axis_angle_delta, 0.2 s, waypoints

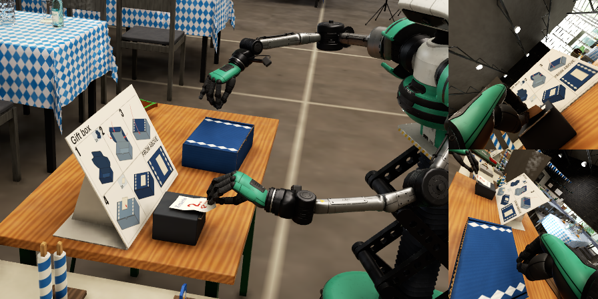R 643 -253 152, 15 10 -98, 84 51 18, 0, tips 15 41 124, 21 51 126, 4 50 125, -12 51 122, -28 90 109. L 734 288 108, 77 -28 -57, -48 31 -82, 0, tips 15 -41 123, 20 -51 126, 4 -52 124, -12 -45 121, -28 -49 109. Base. Camera 968 1565 811, -18 -90 -40, -98 16 8

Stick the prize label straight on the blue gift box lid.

right position: 0.1 0.0 0.0; rotation: -0.16 0.04 -0.99 0.6; thumb: 0.0 0.3 -0.1; index: 0.0 -0.2 -0.1; middle: 0.0 -0.1 0.0; ring: 0.0 0.0 0.0; little: 0.0 0.0 0.0
left position: -0.3 -0.3 3.4; rotation: -0.50 0.68 -0.53 0.6; thumb: 0.2 -1.2 -0.5; index: 0.0 1.1 -0.5; middle: 0.0 0.2 -0.1; ring: 0.0 0.1 0.0; little: 0.0 -0.1 0.0
base: 0.0 0.0 0.0
